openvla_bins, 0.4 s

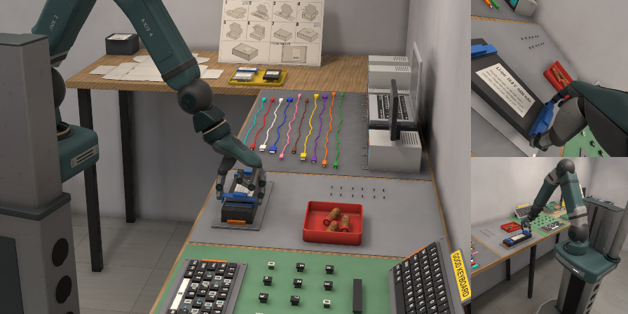R 10 85 1570, -10 96 24, 98 13 -12, 47, tips 15 4 125, 15 88 126, 6 45 63. Base. Camera 681, 0 -94 -35

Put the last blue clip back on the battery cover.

127 133 130 124 133 116 84 128 128 128 128 128 128 128 128 128 128 128 128
